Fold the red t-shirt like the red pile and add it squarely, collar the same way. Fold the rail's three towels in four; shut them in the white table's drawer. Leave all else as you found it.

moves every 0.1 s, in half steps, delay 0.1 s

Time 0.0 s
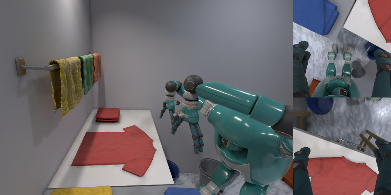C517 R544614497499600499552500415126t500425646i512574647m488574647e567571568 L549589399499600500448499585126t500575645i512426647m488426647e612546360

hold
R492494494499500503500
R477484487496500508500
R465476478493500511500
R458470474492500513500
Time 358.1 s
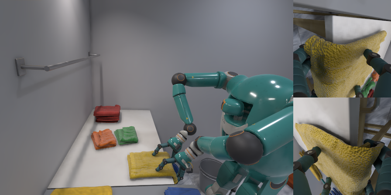C517 R532647441434571475573568503085t500448646i512551647m488551647e555545496 L536647412432572490428431491085t500552646i512450646m488450646e580566354

R491500499e501512515 L491498499
R495494497e501502508 L494492500
R500490500 L497490499
R503486501 L502488499
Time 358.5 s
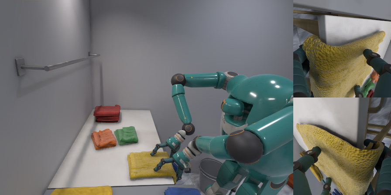C517 R530647440434571475573568503085t500448646i512551647m488551647e555547499 L534647412432572490428431491085t500552646i512450646m488450646e580565354

R503484501 L503486501e496486501
R506486500 L507486502
R509486501 L511486501
R515488501 L515486501
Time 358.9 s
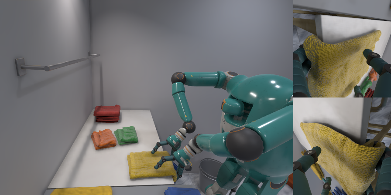C517 R531644441434571475573568503085t500448646i512551647m488551647e555544500 L534644412431572490428431491085t500552645i512450646m488450646e579563353

R515486501 L516484503
R511482503 L511482503
R507478502 L506480500
R504478499 L502480499
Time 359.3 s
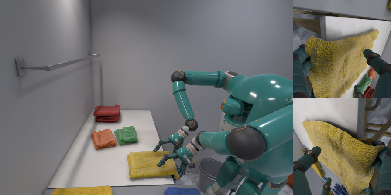C517 R534640441434571475573568503085t500448646i512551647m488551647e555542501 L538640412432572490428431491085t500552645i512450646m488450646e579562352

R499482498 L502480499
R500484500 L500482500
R500484500 L500486500
R498486501 L498486501
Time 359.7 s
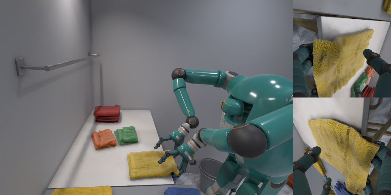C517 R534636441435571475573568503085t500448646i512551647m488551647e555538501 L538636412432572490428431491085t500552645i512450646m488450646e579559351

R498488501 L498488501
L500494500
hold
hold
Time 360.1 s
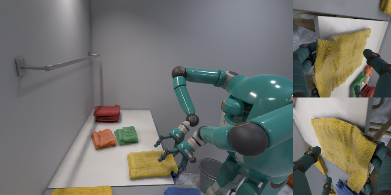C517 R534634441434571475573568503085t500448646i512551647m488551647e556536502 L538634412432572490428431491085t500552645i512450646m488450646e579558351

hold
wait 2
Rt500507500i500496500m500496500 Lt500493500i500505500m500505500
R500502500501500497500t500508500i500495500m500495500 L500502500499500498500t500492500m500506500
R500502500501500496500t500506500i500495500 L500502500501500496500i500505500e497492503
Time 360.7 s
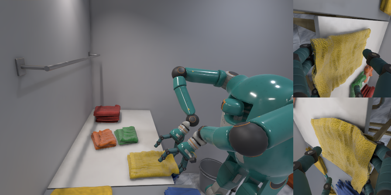C517 R534634441435571475573568503081t500451646i512549647m488549647e556536502 L538634412432572490428431491080t500549646i512452646m488452646e579558351

R499502498t500501500i500495500m500495500 L498502501t500498500i500505500m500506500
R499502498499500496500i500495500m500495500 L497502499501500496500i500505500m500505500
R500502500501500496500t500501500i500495500m500495500 Li500505500m500505500
R498500501501500496500t500502500i500495500m500495500 L498500501499500498500t500498500i500505500m500505500
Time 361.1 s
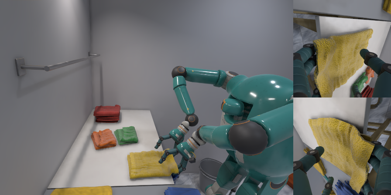C517 R534634441437573475575566503072t500454646i512543647m488543647e555535502 L538634412434575491426433491070t500545646i512457646m488458646e578557351

Rt500504500i500495500m500495500 L500502500501500496500t500496500i500505500m500505500
R498502501499500498500t500505500i500495500m500495500 L500502500501500496500t500495500i500505500m500505500
R500502500501500496500t500505500i500495500m500495500 Lt500495500i500505500m500505500
R502502499t500505500i500495500m500495500 L500502500499500498500t500495500i500505500m500505500
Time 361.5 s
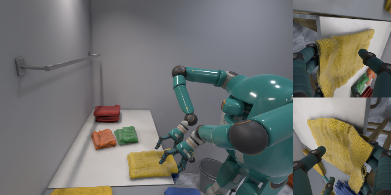C517 R534635441439575475577564503062t500459646i512538647m488538647e556535502 L538635412436576491424435491061t500541646i512463646m488463646e578556351

R502502499t500505500i500495500m500495500 L503504501t500495500i500505500m500505500
R504504501t500505500i500495500m500495500 L504504501t500495500i500505500m500505500
R506506500t500505500i500495500m500495500 L506504500t500495500i500505500m500505500
R506504500t500505500i500495500m500495500 L506504500t500495500i500505500m500505500
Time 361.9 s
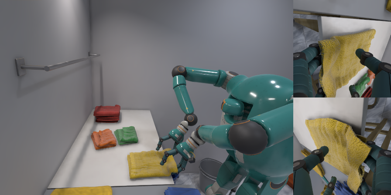C517 R535635441440576475578563503051t500465646i512532647m488533647e556535502 L538635412436577490424436491050t500535646i512468646m488469646e578556351

R504504501t500505500i500495500m500495500 L506504500t500495500i500505500m500505500
R504504501t500505500i500495500m500495500 L504504501t500495500i500505500m500505500
R506504500t500505500i500495500m500495500 L504506501t500495500i500505500m500505500
R506504498t500505500i500495500m500495500 L504504501t500495500i500505500m500505500
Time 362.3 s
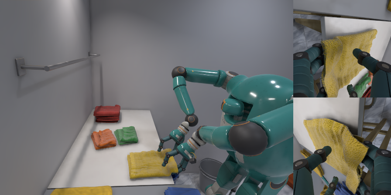C517 R536636441440576475578563503039t500470646i512526647m488527647e555536502 L539636412436577490424436491038t500530646i512474646m488475646e579557351

R504504499t500505500i500495500m500495500 L504504501t500495500i500505500m500505500
R504504501t500505500i500495500m500495500 L504504501t500495500i500505500m500505500
R504504501t500505500i500495500m500495500 L504504501t500495500i500505500m500505500
R504504501t500505500i500495500m500494500 L504504501t500495500i500505500m500505500
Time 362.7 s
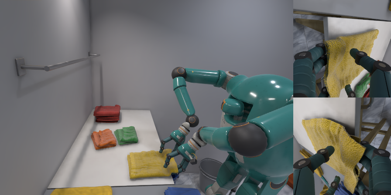C517 R537637441440576475578563503027t500477646i512521647m488521647e555537502 L540637412436577490424436491026t500523646i512480646m488480646e579558351

R504504501t500505500i500495500m500494500 L504504501t500495500i500505500m500505500
R504504501t500505500i500495500m500494500 L504504501t500495500i500505500m500505500
R506504500t500505500i500495500m500494500 L504504501t500495500i500505500m500505500
R506504500t500505500i500495500m500494500 L505504503t500495500i500505500m500505500
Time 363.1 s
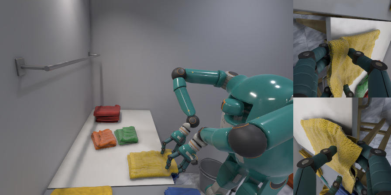C517 R538638441440576475578563503015t500483646i512515647m488515647e555538501 L541638412436577490424436491015t500517646i512485647m488486647e579559351

R504504501t500505500i500495500m500494500 L505504503t500495500i500505500m500505500
R503502501t500505500i500495500m500494500 L504502501t500495500i500505500m500505500
R503502501t500505500i500495500m500494500 Lt500495500i500505500m500505500
Rt500506500i500494500m500494500 Lt500495500i500505500m500505500
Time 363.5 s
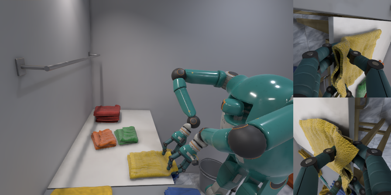C517 R539639441440576475578563503005t500487646i512510647m488509647e555539501 L542639413436577490424436491004t500512646i512491647m488491647e579560352

Rt500507499i500494499m500493499 L500502500t500494500i500506500m500506500
Rt500503499i500493499m500492499 Lt500493499i500507499m500507499
Ri500492498m500495498 Lt500498499i500508499m500508499
Rt500505498i500494499m500495498 Lt500487494i500510495m500510495
Rt500515494i500491496m500489495 Lt500478489i500516492m500517492
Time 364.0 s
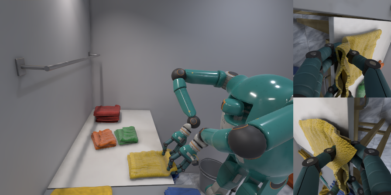C517 R539639441440576475578563503003t500486647i512507648m488506649e555539501 L542639413436577490424436491001t500512648i512494648m488494648e579560352

Rt500523489i500485492m500482491 Lt500471484i500521488m500521488
Rt500529484i500480488m500477488
hold
Ri500480489
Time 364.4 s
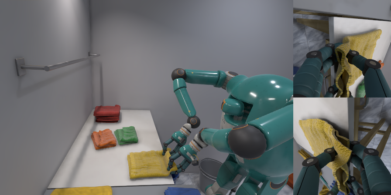C517 R539639441440576475578563503001t500488647i512507647m488506648e555539501 L542639413436577490424436491000t500510647i512495647m488495648e579560352

Li500520489
R500498500 L499498498
R496490499499500498500 L497488499501500497500
R491478499501498496500 L494478500502500493500
R491474499501498496500 L489474499501500491500e496468495
R489474499501500496500 L487474498499500492500e497466497
